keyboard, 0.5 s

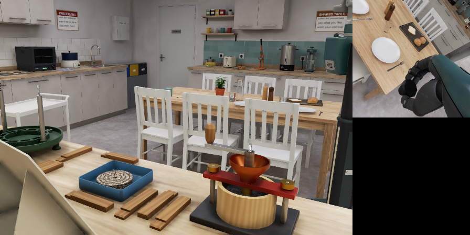R 1206 119 2321, 0 100 -1, 4 1 100, 30, tips 15 25 124, 24 70 125, 6 70 125, -10 43 56, -22 41 51. Base. Camera 1357, 0 24 97, 100 -1 0

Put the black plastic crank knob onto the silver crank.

> r9 x15
